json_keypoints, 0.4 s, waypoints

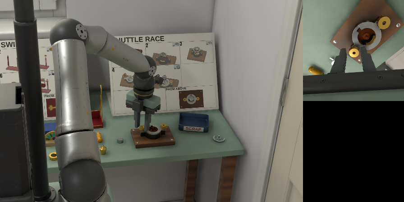R 288 454 60, -1 0 -100, 72 -70 0, 28. Camera -40 -990 995, 21 85 -49, 98 -22 4
{"arm": {"points": [289.1, 454.2, 180.4, 270.9, 470.6, 60.4, 305.6, 436.9, 60.3]}}

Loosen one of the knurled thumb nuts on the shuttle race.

{"arm": {"points": [288.9, 454.1, 176.2, 272.0, 470.7, 56.2, 306.2, 437.5, 56.3]}}
